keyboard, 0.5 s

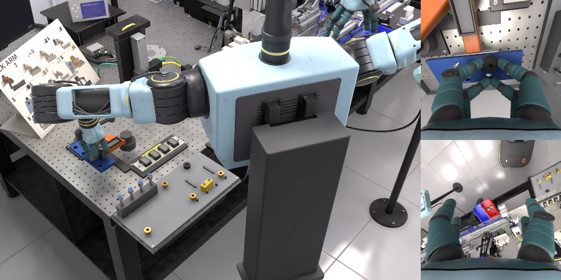R 396 683 1221, 0 100 0, -95 0 -30, 112, tips 19 -66 131, 19 66 131, -19 66 131, -19 -66 131. L -375 1068 1126, 0 100 -1, 66 -1 -76, 18, tips 19 17 131, 19 -17 131, -19 -7 127, -19 6 127. Base. Camera 1180, 0 67 75, 100 0 0

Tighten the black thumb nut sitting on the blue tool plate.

L> a2 w4 e12 x15
